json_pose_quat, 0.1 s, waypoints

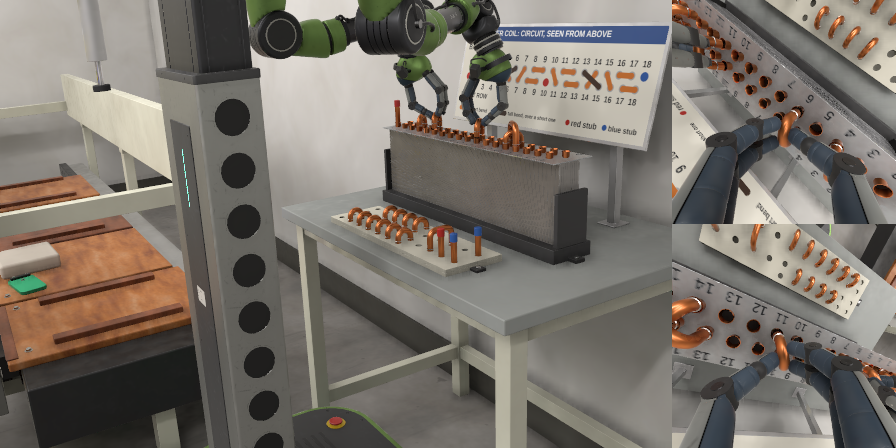R 489 -19 253, -11 20 -97, -49 84 23, 7, tips 0 -13 145, 12 11 146, -12 11 146. L 484 144 252, 26 -39 -88, -45 76 -47, 7, tips 0 12 145, 12 -12 146, -12 -12 147. Base. Camera -520 -1291 522, 43 86 -29, 88 -46 -7
{"right": {"position": [0.489, -0.019, 0.253], "rotation": [0.026, 0.259, -0.959, -0.111], "gripper": 0.007, "thumb": [0.000, -0.013, 0.145], "index": [0.012, 0.011, 0.146], "middle": [-0.012, 0.011, 0.146]}, "left": {"position": [0.484, 0.144, 0.252], "rotation": [0.073, -0.259, 0.935, -0.230], "gripper": 0.007, "thumb": [0.000, 0.012, 0.145], "index": [0.012, -0.012, 0.146], "middle": [-0.012, -0.012, 0.147]}, "base": [0.000, 0.000, 0.000]}

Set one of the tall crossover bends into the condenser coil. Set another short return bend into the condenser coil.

{"right": {"position": [0.488, -0.020, 0.244], "rotation": [0.022, 0.259, -0.960, -0.108], "gripper": 0.000, "thumb": [0.000, -0.005, 0.142], "index": [0.012, 0.006, 0.144], "middle": [-0.012, 0.006, 0.144]}, "left": {"position": [0.483, 0.144, 0.244], "rotation": [0.075, -0.259, 0.935, -0.229], "gripper": 0.000, "thumb": [0.000, 0.003, 0.142], "index": [0.012, -0.005, 0.144], "middle": [-0.012, -0.004, 0.144]}}
